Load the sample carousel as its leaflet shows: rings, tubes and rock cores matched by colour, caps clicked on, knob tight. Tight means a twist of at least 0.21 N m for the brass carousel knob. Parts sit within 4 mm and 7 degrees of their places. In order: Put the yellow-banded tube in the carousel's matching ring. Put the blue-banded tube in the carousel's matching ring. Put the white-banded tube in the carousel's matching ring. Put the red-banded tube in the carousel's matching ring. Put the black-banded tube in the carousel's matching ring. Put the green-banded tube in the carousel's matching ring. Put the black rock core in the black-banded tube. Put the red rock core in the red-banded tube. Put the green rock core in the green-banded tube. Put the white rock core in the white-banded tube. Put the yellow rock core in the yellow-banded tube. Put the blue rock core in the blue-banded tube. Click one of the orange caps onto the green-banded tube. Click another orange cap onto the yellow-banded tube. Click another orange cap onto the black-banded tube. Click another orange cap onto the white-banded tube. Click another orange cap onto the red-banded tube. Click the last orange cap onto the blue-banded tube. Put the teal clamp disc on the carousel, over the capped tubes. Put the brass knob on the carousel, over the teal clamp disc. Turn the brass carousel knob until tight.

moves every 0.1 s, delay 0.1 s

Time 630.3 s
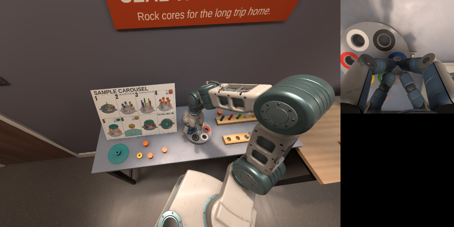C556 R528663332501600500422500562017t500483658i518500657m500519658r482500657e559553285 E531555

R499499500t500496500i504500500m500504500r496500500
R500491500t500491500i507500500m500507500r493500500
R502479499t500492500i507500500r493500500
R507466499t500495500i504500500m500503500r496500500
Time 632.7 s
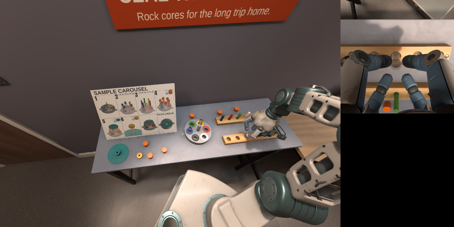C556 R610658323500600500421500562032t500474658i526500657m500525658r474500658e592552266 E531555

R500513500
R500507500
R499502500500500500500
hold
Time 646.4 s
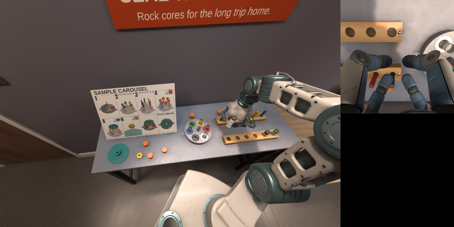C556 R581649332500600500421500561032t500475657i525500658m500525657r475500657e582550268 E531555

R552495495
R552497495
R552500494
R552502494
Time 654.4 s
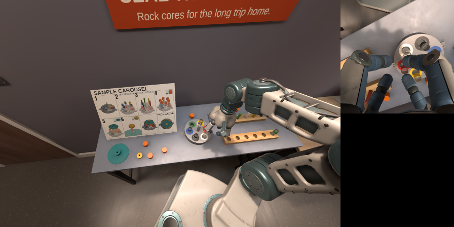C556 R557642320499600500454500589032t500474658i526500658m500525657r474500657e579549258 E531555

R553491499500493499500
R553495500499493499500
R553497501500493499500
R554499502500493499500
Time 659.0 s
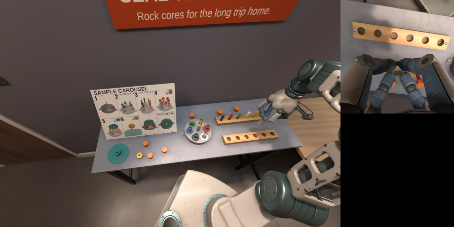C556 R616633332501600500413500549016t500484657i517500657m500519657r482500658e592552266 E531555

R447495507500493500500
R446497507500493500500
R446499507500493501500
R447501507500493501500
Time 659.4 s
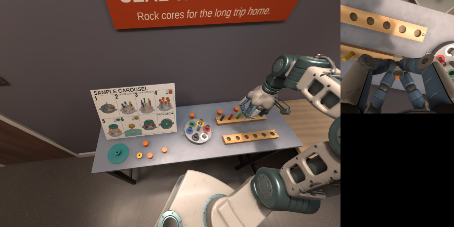C556 R593631336501600500409501540016t500484657i517500657m500519657r482500658e585550265 E531555

R447503507499493501500
R447505507499493500500
R447507507500493500500r516500491
R447510507500493501500
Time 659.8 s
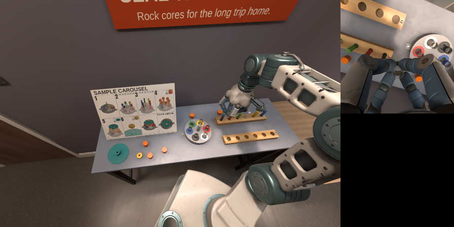C556 R571632339501600500405501531016t500484657i517500657m500519657r482500658e579550269 E531555

R448513507500493501500
R450517507500494501500
R452522507501494500500
R458528506500494500500
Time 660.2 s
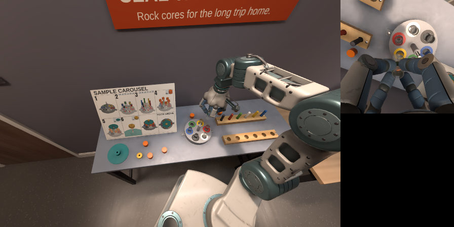C556 R548637342500600500402500521016t500484657i517500657m500519657r482500657e571551277 E531555

R467532504500495501500
R478531503
R489526501501499501500
R496517500
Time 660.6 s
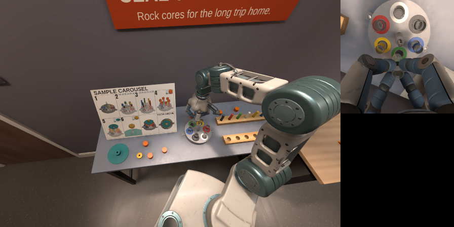C556 R534650344500600499401500515016t500484657i517500657m500519657r482500657e563553286 E531555

R500508500
R501501500500500500500
hold
hold
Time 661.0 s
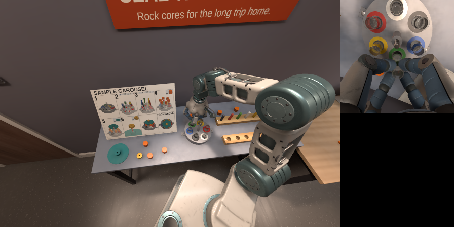C556 R533655344500600500401500515016t500484657i517500657m500519657r482500657e561554288 E531555

R501502500
R501505500
R500510500
R500513500
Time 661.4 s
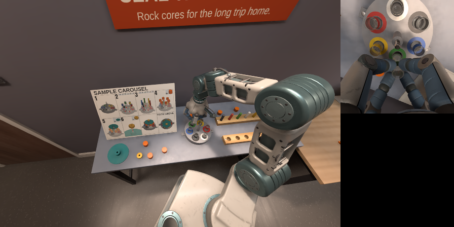C556 R533656344500600500401500514016t500484657i517500657m500519657r482500657e561554289 E531555

R500513499
R500511500
R501509499
R501507500
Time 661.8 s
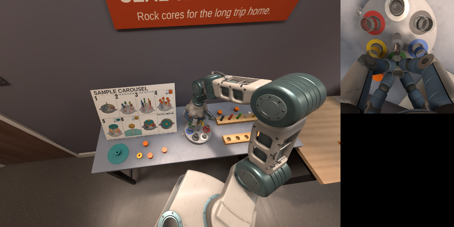C556 R533661344500600500401500514016t500484657i517500657m500519657r482500657e560555291 E531555

R500503500
hold
hold
hold
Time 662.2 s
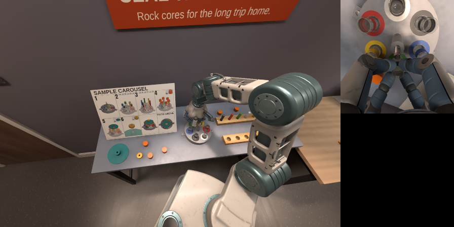C556 R533663344500600500401500515016t500484657i517500657m500519657r482500657e560556292 E531555

R500501500t500504498i492501496m500492496r508501496
Rt500499500i499500500m500499500r499500500
Rt500498500i502500500m500502500r498500500
R500499500t500496500i504500500m500504500r496500500
R501491500t500492500i508500500m500508500r493500500
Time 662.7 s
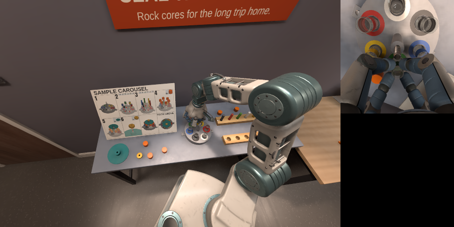C556 R533663344500600500401500515019t500482658i518500658m500520658r480500658e560556292 E531555

R503482501500501500500t500492500i508500500
R511474506500504500500t500495500i505500500m500502500r497500500
R522472512500507500500
R533476517500511500500
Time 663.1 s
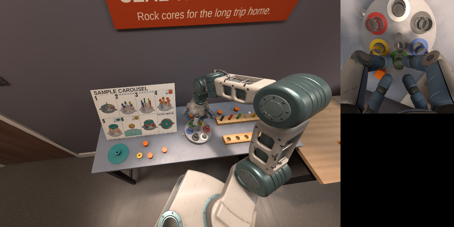C556 R535656345500600500401500517034t500475657i526500658m500527658r474500658e562554289 E531555

R541483517500513500500
R546491515500515500500
R549496512500516500500
R550501507500516500500
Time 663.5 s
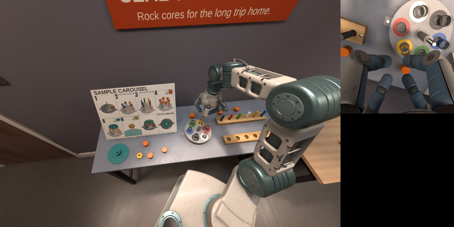C556 R551649352500600500406500535032t500474657i526500658m500526657r474500657e569554288 E531555

R549506503500515499500
R546511499500514499500
R540516496500513500500e519505500
R528519496500509500500
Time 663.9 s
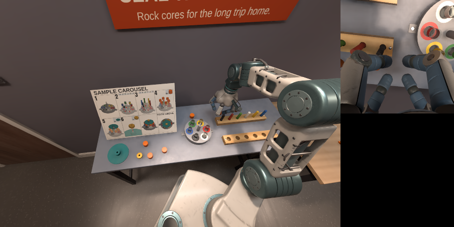C556 R571651353500600500416500555032t500474657i526500658m500525657r474500657e576555288 E531555

R516519497500504500500
R505516499
R501512500
R500506500
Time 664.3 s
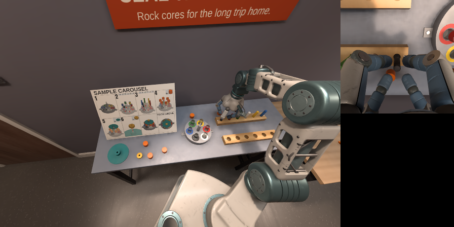C556 R580658352499600500421500561032t500474657i526500658m500525657r474500657e581557290 E531555

R500502500
hold
hold
Rt500505500i494500500m500495500r505500500
hold
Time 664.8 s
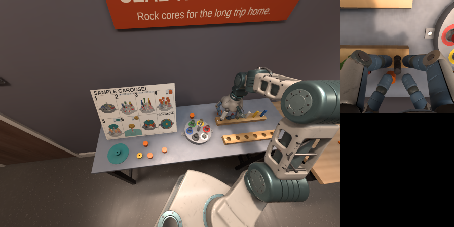C556 R580660352500600500421500561032t500474657i526500658m500525657r474500657e580557291 E531555

Rt500505500i494500500m500495500r505500500
Rt500505500i494500500m500495500r505500500
Rt500505500i494500500m500495500r505500500
Rt500505500i494500500m500495500r505500500
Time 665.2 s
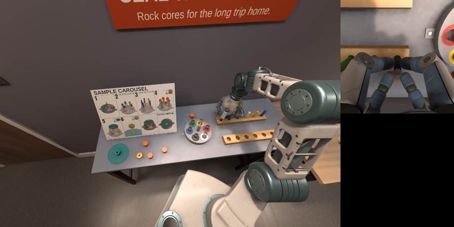C556 R580660352500600500421500561021t500480658i519500658m500520658r480500658e580557291 E531555

Rt500505500i494500500m500495500r505500500
Rt500505500i494500500m500495500r505500500
Rt500501500i498500499m500499500r501500500
Rt500504497i493500495m500493496r507500496
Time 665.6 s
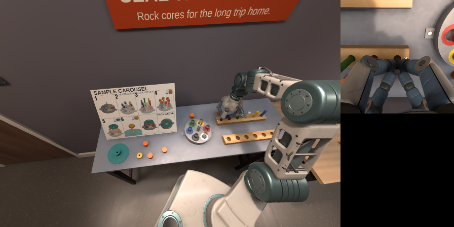C556 R580660352500600500421500561011t500486658i514500659m500515658r484500658e580557291 E531555

R500501500500501500500t500507495i487500492m500488493r512500493
Rt500510494i483500490m500484491r516500491
R500494500i484500492
R500485500m500486492
